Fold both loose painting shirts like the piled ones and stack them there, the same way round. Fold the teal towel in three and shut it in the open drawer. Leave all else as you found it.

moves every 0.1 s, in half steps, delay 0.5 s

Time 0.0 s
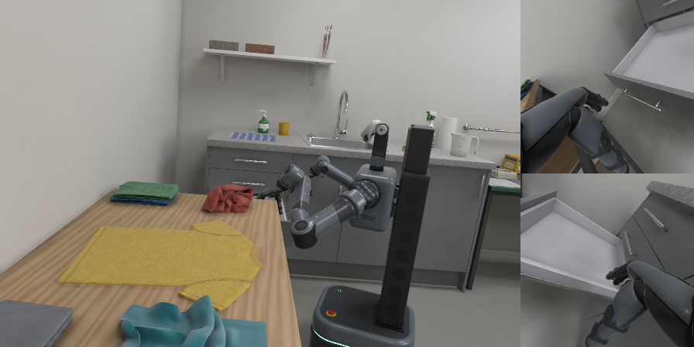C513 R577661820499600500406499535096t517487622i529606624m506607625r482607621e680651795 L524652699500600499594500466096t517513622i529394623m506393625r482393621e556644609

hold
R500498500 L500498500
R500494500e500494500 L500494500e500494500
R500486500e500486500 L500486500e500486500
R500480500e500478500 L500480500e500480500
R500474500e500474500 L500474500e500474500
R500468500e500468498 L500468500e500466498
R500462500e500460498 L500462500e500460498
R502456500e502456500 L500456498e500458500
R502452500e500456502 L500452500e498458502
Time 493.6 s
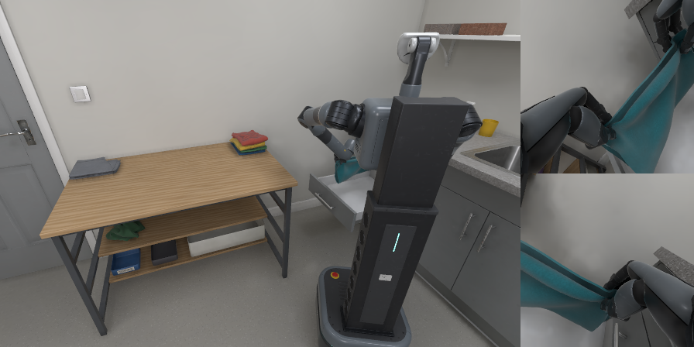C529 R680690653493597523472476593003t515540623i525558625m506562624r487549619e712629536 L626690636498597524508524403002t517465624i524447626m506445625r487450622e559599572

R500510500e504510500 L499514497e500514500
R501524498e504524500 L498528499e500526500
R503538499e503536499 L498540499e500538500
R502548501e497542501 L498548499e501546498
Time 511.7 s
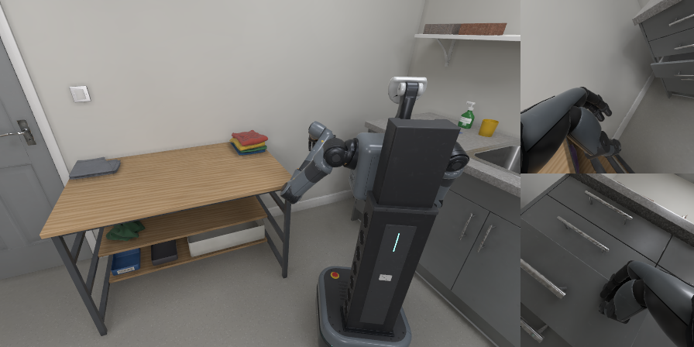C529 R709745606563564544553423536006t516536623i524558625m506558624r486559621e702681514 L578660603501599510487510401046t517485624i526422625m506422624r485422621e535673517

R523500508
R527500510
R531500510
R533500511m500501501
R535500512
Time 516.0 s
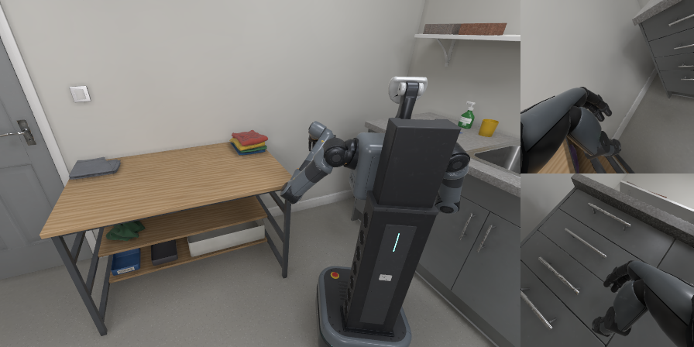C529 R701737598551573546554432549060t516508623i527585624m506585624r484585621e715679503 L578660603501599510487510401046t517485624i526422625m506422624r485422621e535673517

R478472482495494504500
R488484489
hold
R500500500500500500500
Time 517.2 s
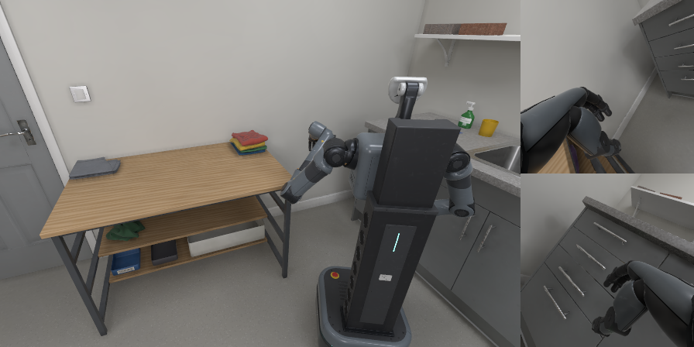C529 R688723587538581545551441562060t516508623i527585624m506585624r484585621e723677493 L578660603501599510487510401046t517485624i526422625m506422624r485422621e535673517

hold
hold
hold
hold
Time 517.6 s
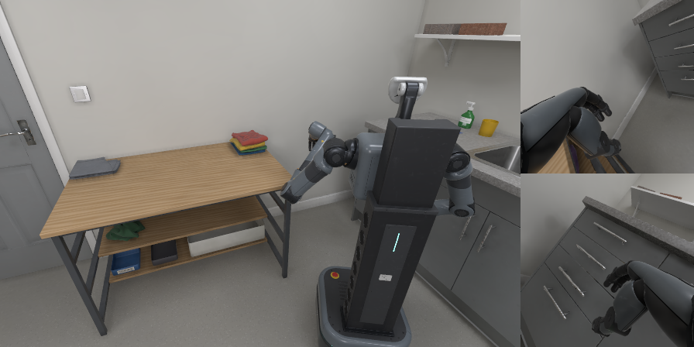C529 R688723587538581545551441562060t516508623i527585624m506585624r484585621e723677493 L578660603501599510487510401046t517485624i526422625m506422624r485422621e535673517

done
